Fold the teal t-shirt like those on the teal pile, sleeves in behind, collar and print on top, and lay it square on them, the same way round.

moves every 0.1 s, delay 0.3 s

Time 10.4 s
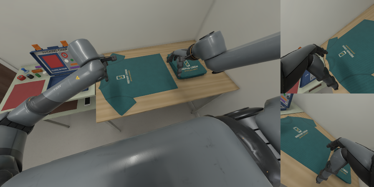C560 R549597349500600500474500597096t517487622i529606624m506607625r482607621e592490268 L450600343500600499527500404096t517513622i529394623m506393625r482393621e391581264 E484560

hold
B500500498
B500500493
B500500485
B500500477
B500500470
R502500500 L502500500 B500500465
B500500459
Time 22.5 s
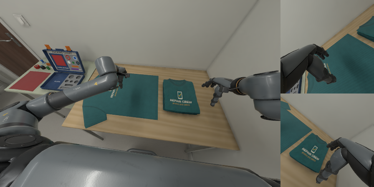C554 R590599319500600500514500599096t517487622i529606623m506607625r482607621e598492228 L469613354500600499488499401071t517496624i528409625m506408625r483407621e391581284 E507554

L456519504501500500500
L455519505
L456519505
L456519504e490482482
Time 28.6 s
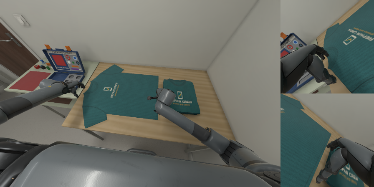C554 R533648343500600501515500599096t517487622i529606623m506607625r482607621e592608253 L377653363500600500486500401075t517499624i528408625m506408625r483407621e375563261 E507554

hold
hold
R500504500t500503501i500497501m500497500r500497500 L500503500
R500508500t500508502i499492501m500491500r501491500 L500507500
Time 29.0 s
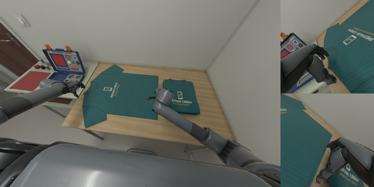C554 R531648342500600500513500599096t517487622i529606623m506607625r482607621e591609253 L377653363500600500486500401075t517499624i528408625m506408625r483407621e375563261 E507554

R500512500t500511502i499489501m500488500r501488500 L501510500
R499516500t500508501i499494500m500489500r501489500 L501512500
R499518499t500504500i500496500m500495500r500495500 L501514500
R499519499t500503500i500497500m500497500r500498500 L501515500
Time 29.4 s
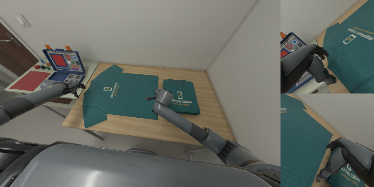C554 R531650343500600500513500599092t517492623i528600625m506601625r483601621e591609253 L377655363500600500486500401075t517499624i528408625m506408625r483407621e375564261 E507554

R499520500t500499500i500499500m500499500r500499500 L501517500
R499521501501501500500t500508501i500495501m500497500 L501517500501499500500
R499521500t500501500i500499500m500499500 L501517500
R499520499t500505500i500496500m500498500 L501516499
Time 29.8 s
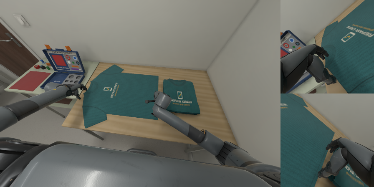C554 R530658342500600500513500599078t517499624i528594625m506593625r483593621e590610252 L377661363500600500486500401075t517499624i528408625m506408625r483407621e377569262 E507554

R499518500t500513500i499492500m500496500 L501514500
R500516500t500498499i500501500m500501500 L501513500
R500513500t500496499e499500501 L501510500
R499510500 L500508500
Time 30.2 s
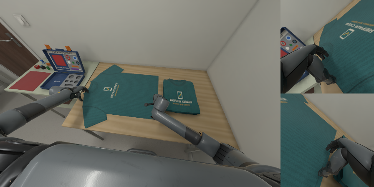C554 R530668342500600501514499599072t517503624i528590625m506591625r483593621e587612250 L378669363500600501487501401075t517499624i528408625m506408625r483407621e379575263 E507554

R500506500 L500504500
hold
hold
R500499500
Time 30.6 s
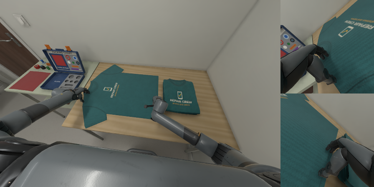C554 R530673342500600501514499599074t517502624i528592625m506592625r483593621e586613250 L378673363500600501487501401075t517499624i528408625m506408625r483407621e380578264 E507554

L500500500
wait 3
R500499501
hold
R500500500
hold
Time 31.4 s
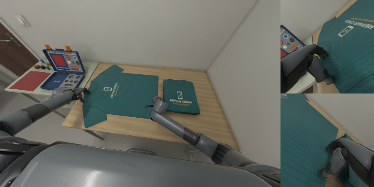C554 R530673342500600501514499599074t517501623i528592625m506593625r483593621e586613250 L378673363500600501487501401075t517499624i528408625m506408625r483407621e380578264 E507554

R500501499 L500501500
R500502500 L500502500
R500503500 L500503500
R500503500 L500503500
R500504500 L500503500
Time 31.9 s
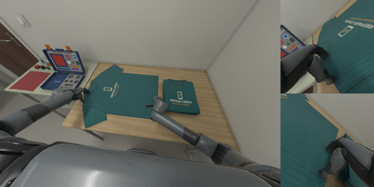C554 R530673343500600501514499599074t517501623i528592625m506593625r483593621e586613251 L378673363500600501487501401075t517499624i528408625m506408625r483407621e380578264 E507554

R500504500 L500503500
R500503500 L500503500
R500503500 L500503500
R500503500 L501503500
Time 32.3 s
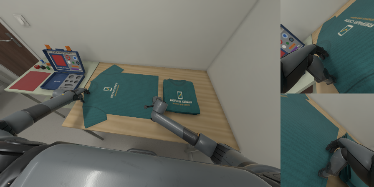C554 R530675343500600501514499599074t517501623i528592625m506593625r483593621e586613250 L378675363500600501487501401075t517499624i528408625m506408625r483407621e381579264 E507554

R501503500 L501503499
R501503500 L500504499
R500504500 L500504500
R500500500 L500499499
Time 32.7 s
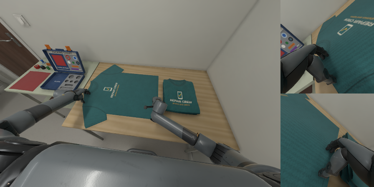C554 R529676343500600501514499599075t517501623i528592625m506593625r483593621e585613250 L378676363500600501487501401075t517499624i528408625m506408625r483407621e382580265 E507554

hold
hold
hold
L500500500
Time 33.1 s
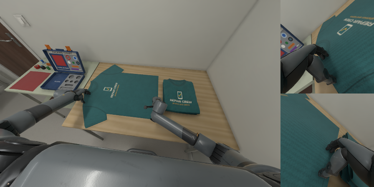C554 R529676343500600501514499599075t517501623i528592625m506593625r483593621e585613251 L378676363500600501487501401075t517499624i528408625m506408625r483407621e382580265 E507554

Rt499500501
hold
R500502500 L500502500
Rt500499500i500501500r500499500 L500503500
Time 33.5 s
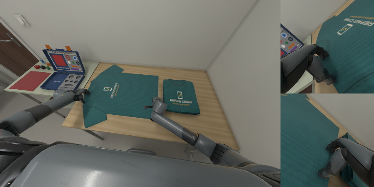C554 R529676343500600501514499599075t517501623i528592625m506593625r483593621e585613251 L378676363500600501487501401075t517499624i528408625m506408625r483407621e381580265 E507554

Rt500505500i500498500m500498500r500495500 L500504500
R501503500t501512500i500493500m500496500
Rt501520500i499489501m500494500 Lt500499500
R500504500t501516500i499492500m500494500r500497500
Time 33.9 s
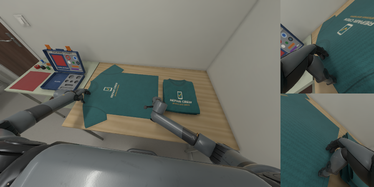C554 R529676343500600501514499599075t517502624i528592625m506593625r483592621e585613251 L378677364500600501487501401076t517500623i528408625m506408625r483407621e382581265 E507554

R500504501t500509500m500495500r500495500 Lt500498500
R501504501t500503499i500498499m500495500r501493500 L500505500
R501503501i500498499m500495500r501492500
Rt500501499r501494500
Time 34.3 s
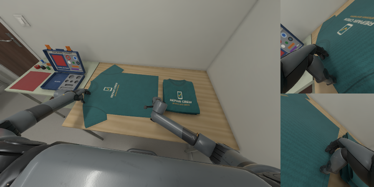C554 R529676343500600501514499599055t517514624i527583625m506587625r484587621e585613251 L378677364500600501487501401076t517500623i528408625m506408625r483407621e382581266 E507554

Ri500498500m500496500r501494500 Lt500498501
Lm500499500
Rr500497500 Lt500497501
Rm500498500r500498500
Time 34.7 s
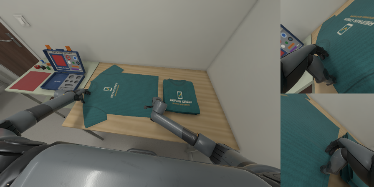C554 R529676343500600501514499599051t517514624i527581624m506582625r485578621e584613251 L378677364500600501487501401076t517500623i528408625m506408624r483407621e382581266 E507554

Rt500503500i500498500m500498500 Lt500497500i500503500m500502500r500502500
Rt501513499i499493499m500495499 Lt500495500i499506500m500505500r500505500
R500504501t502525495i499486498m500491498r500499500 L499504499
Rt503534491i499481496m500488497r500498500 Lt500494500i499506500m500505500r500505500
Rt502529491i499483496m500488498r500495500 L500504500t500494500i499506500m500505500r500505500
R500502500t501518494i499486497m500490499r501493500 Lt500494500m500505500r500505500
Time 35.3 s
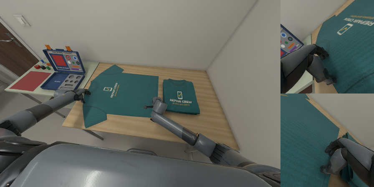C554 R529676343500600501514499599047t517515623i526578625m506579625r485574621e584613251 L378677364500600501487501401074t517500623i528410625m506409624r483409621e382581266 E507554

Rt501510497i499489498m500491499r501492500 Lt500494500i499505500m500505500r500505500
R500502500t501510496i499488497m500492499r501493500 Lt500494500i499505500m500505500r500505500
R500504500t502512495i499487496m500492499r501493500 Lt500493500i500505500m500505500r500505500
Rt502514494i499486495m500492498 Li500505500m500505500r500505500
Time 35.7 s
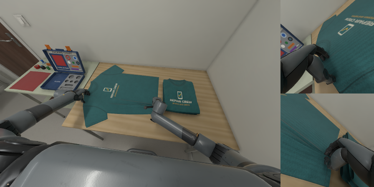C554 R529677343500600501514499599003t519545617i525563622m506566622r485570621e584613251 L378677364500600501487501401064t516496623i527417625m506414624r484416621e382581265 E507554

Rt502515494m500492498r500496500 Lt501493500i500505500m500505500r500505500
R500504500i499485495r500497500 L499505500t501494500i500505500m500505500r500505500
Rt502516493m500491498r500497500 Lt501494500i500505500m500505500r500505500
R500504500t502517492i499484494r500497500 Lt500494500i500505500m500505500r500505500
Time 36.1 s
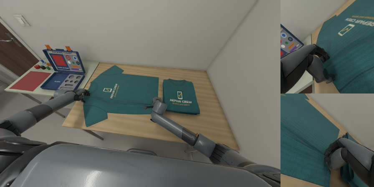C554 R529677343500600502514498599000t518544618i525561623m506562623r486561621e584614251 L378677364500600501487501401055t516492623i526421625m506420624r485421621e382581266 E507554

Ri499484494m500490497 Lt500494500i500505500m500505500r500505500
R500504500t502518492i499483494r500498500 L499504499i500505500m500505500r500505500
Rm500490496 Lt500494501i500505500m500505500r500505500
Rt502519491m500490496r500498500 Lt500494501i499505500m500505500r500505500
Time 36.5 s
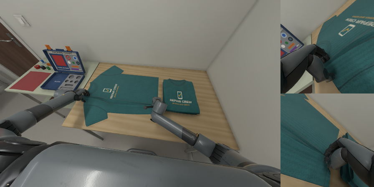C554 R529677343500600502514498599000t518545619i525560623m506561624r486558621e584614251 L378677364500600501487501401046t517488623i526426625m506425624r485427621e382581266 E507554

Ri499482493m500489496r500498500 L500505499500500500500i499506500m500505500r500505500
R500504500t502520491 Lt500493500i499506500m500505500r500505500
Rr500498500 L499505500t500492500i499506500m500505500r500505500
Rt502520490m500489495 Li499507499m500505500r500505500
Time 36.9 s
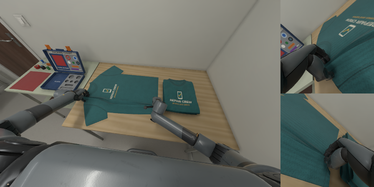C554 R529676343500600502514498599000t518544619i525560624m506560624r487556621e584614251 L378676364500600501487501401037t517485624i526431625m506431624r486434621e382581266 E507554

R500504499t503521489i498481492m500488495 Lt501492499i499507499m500505500r500505500
L499504499t501492499i499506499m500505500r500505500
R500504500 Lt501492500i500505500m500505500r500505500
Rr500499499 L500504500t500494500i500505500m500505500r500505500
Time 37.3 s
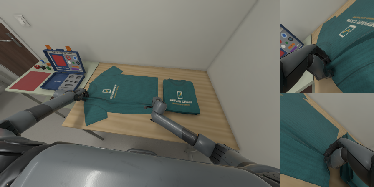C554 R529676343500600502514498599000t518545620i525560624m506560625r487554621e584614251 L378676364500600501487501401026t516480624i525437625m506437625r486440621e382581266 E507554

Lt500494500i500505500m500505500r500505500
Lt500493500i499506500m500505500r500506500
R500503500 Lt500493500i499506500m500505500r500506500
Lt500492500i499506499m500506500
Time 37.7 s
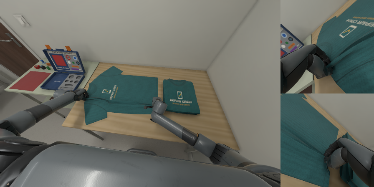C554 R529676343500600502514498599000t518545620i525560624m506560625r487554621e585613251 L378676364500600502487502401014t517473624i524443625m506442625r487445621e382581265 E507554

R500504500 L499505499i500505498m500506499
Lt501490497i500505498m500503498
L499505498t502476492i499513495m500507496
Lt504464485i498519491m500511494
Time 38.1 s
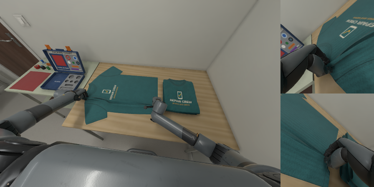C554 R529676343500600502514498599000t518545620i525560624m506560625r487553621e584613251 L378676364500600502487502401005t517469625i524448625m506447625r487452621e382581265 E507554

Lt505460482i498521489m500512494
hold
Li498522489
hold
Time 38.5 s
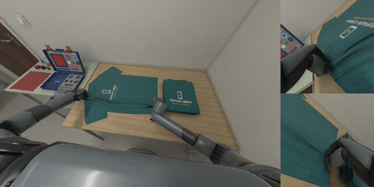C554 R529676343500600502514498599000t518545620i525560624m506560625r487553621e584613251 L378676364500600502487502401002t516468625i524450625m506448625r487452621e382581265 E507554

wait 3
L499505499
hold
Ri498480492
hold
Rm500488495
Rr500499500
Rt503522489m500488495
hold
R500503499
Rm500487495 L499504499
R500504500r500499500
Ri498480491m500487494 L499505499
Rt503523488
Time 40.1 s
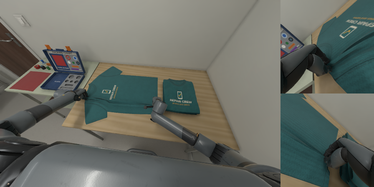C554 R529676343500600502514498599000t518544620i525559625m506559625r487552621e584613251 L378676364500600502487502401002t516467624i524449625m506448625r487452621e382581265 E507554

hold
hold
hold
L499504499
hold
L499505499
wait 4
R500501500 L499501500
R501497501 L499498501
R501494503 L499494503
R501490503i498480492 L500490503
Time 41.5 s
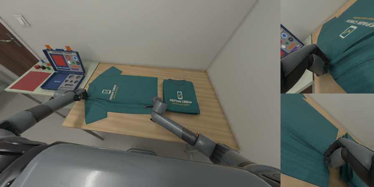C554 R529676343500600502514498599000t518544620i525559625m506559626r487552621e584613251 L378676364500600502487502401002t516467624i524449625m506448625r487452621e382581265 E507554

R501487504 L500486504
R501485504500499500500 L500485504
R502485504r500499500 L500484504499500500500
R502484504499500500500t503523488i498480491 L500485504
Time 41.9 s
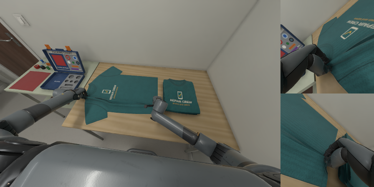C554 R530673343500600501514499599000t518545620i525558625m506557625r487552621e585613251 L378674364500600501487501401002t516466624i524448625m506448625r487452622e381579264 E507554

R501484505 L500484505
R501484505 L500484505
R502485504 L500484504
R502485504 L500485504
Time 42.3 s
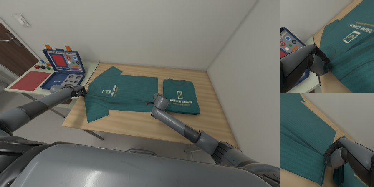C554 R531667345500600500514500599000t518545620i524558625m506556625r487551621e586612252 L378667366500600501487501401002t516466624i524448625m506448625r487452622e380576265 E507554

R502487503e504495506 L500487503499501500500
R501489503 L500488503
R501491503 L500490503
R501493502499500500500 L500492502
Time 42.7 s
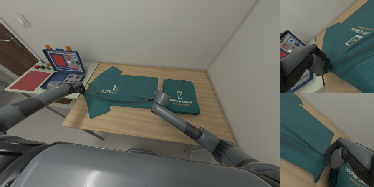C554 R531660348500600500514500599000t518545620i524558625m506556625r487551621e587611254 L378660368500600501487500401002t516466624i524448625m506448625r487452622e378572265 E507554

hold
R500498500
hold
hold
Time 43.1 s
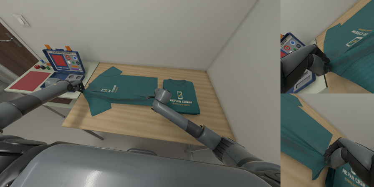C554 R532656349500600500514500599000t518545620i524558625m506556625r487551621e588610256 L378656369500600500486500401002t516466624i524448625m506448625r487452622e378570265 E507554

hold
hold
L500499500
R501500499
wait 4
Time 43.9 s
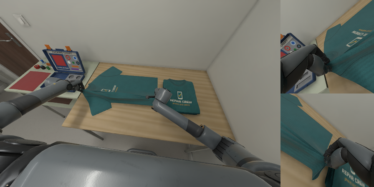C554 R532656349500600499514501599000t518545620i524558625m506556625r487551621e588609256 L378656370500600500486500401002t516466624i524448625m506448625r487452622e378570265 E507554

hold
R500497501 L500497501
R501493503 L500493503
R501490504501500500500 L501489504
R501488505 L501488505501500500500
R501486506 L501486505
R501485506501500500500 L501485506
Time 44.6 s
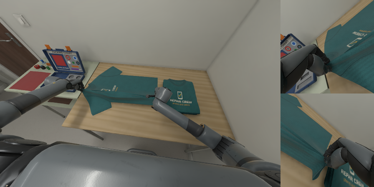C554 R532654349500600500514500599000t518545620i524558625m506556625r487551621e588609257 L378654371500600500486500401002t516466624i524448625m506448625r487452622e378569266 E507554

R502483507 L501483507501500499500
R502482508501500499500 L501482508
R501481508 L501480508501500500500
R501481508502500500500 L501480508501500500500
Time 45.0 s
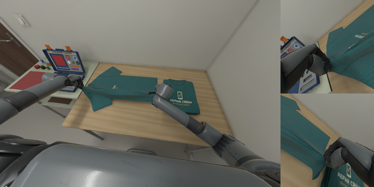C554 R532648352500600501514499599000t518545620i524558625m506556625r487551621e588608259 L378648373500600501486501401002t516466624i524448625m506448625r487452622e377567266 E507554

R502479509 L501480508501500500500
R502479508501500500500 L501479509501500500500
R502479508501500500500e502493511 L502478509502500500500
R502479509e503492511 L501479509
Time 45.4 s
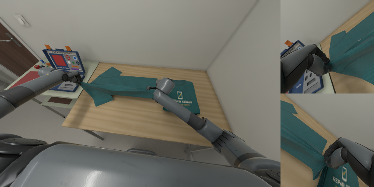C554 R533639356500600503514497599000t518545620i524558625m506556625r487551621e588607262 L379639377501600503486503401002t516466624i524448625m506448625r487452622e377564267 E507554

R502480509501500499500 L501480508501500500500
R501480508502500499500 L501479509
R501481508 L501480508501500499500
R502481508501500500500 L501481508
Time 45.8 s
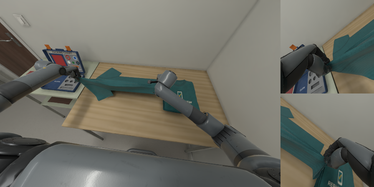C554 R534630360501600505514495599000t518545620i524558625m506556625r487551621e589604267 L379630381501600505486505401002t516466624i524448625m506448625r487452622e377561268 E507554

R502483507 L501483507501500500500
R501484506501500500500 L501484506
R501486506501500500500 L501485505501500500500
R501487505501500500500 L501487505
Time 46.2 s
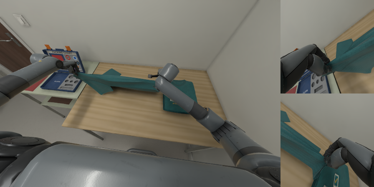C554 R534622364501600507513493599000t518545620i524558625m506556625r487551621e588601271 L380622385501600506487506401002t516466624i524448625m506448625r487452622e377559270 E507554

R501490504501500500500 L501489505501500500500
R501492503 L500492504
R501495502 L500496501
L500498500
